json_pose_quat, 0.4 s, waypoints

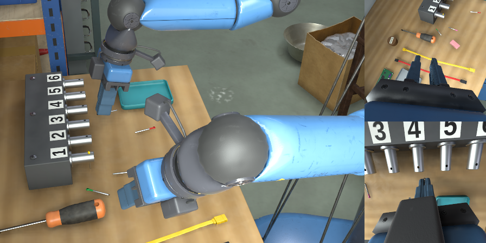R 566 -244 33, 26 0 -97, -2 -100 0, 2. L 614 151 174, 31 -56 -77, -95 -18 -26, 24. Camera 759 638 710, -31 -72 -62, -93 37 4
{"right": {"position": [0.566, -0.244, 0.033], "rotation": [0.000, 0.991, -0.011, 0.132], "gripper": 0.002}, "left": {"position": [0.614, 0.151, 0.174], "rotation": [0.108, 0.695, -0.632, 0.325], "gripper": 0.024}}

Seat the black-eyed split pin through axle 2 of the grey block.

{"right": {"position": [0.566, -0.244, 0.041], "gripper": 0.000}}
